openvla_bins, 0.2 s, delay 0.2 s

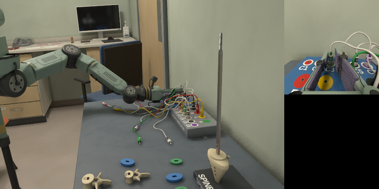R 182 -16 1323, 97 -7 22, 23 27 -94, 19. Base. Camera 1221, -6 -95 -30

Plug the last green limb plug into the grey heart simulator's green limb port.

117 123 124 129 125 125 40 128 128 128
